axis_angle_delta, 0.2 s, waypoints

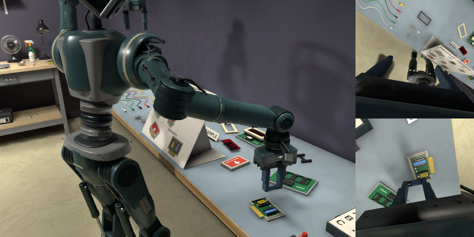R 120 -639 70, 1 2 -100, -85 53 1, 35. L 373 184 483, 0 0 -100, 0 -100 0, 110. Base. Camera -640 -963 585, 70 63 -35, 66 -75 -5

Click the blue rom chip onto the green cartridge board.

right position: -3.1 -1.7 -2.1; rotation: 0.00 0.00 1.00 4.0; gripper: 0.1
left position: 0.0 0.0 0.0
